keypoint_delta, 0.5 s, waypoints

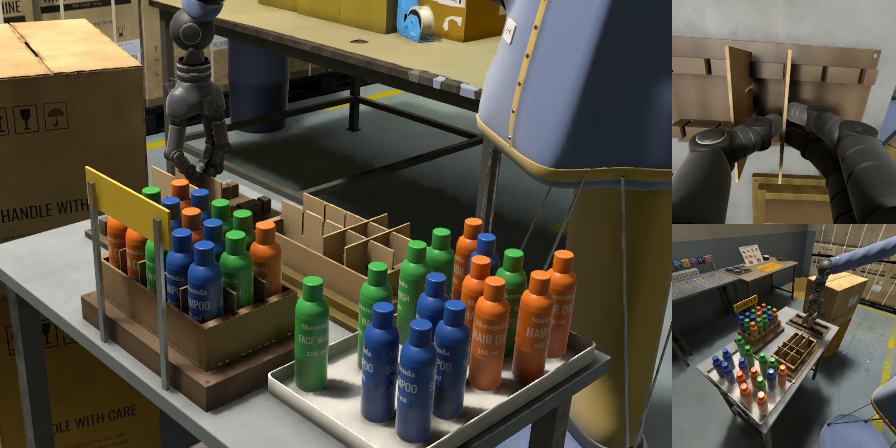R -235 600 1576, 1 100 1, 73 -1 68, 0, tips 0 -11 176, 15 10 177, -15 10 178. Base. Camera 706, 1 40 91, 100 -3 0

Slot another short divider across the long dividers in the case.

R504414498498499500497500500t500512494i500492496m500490496
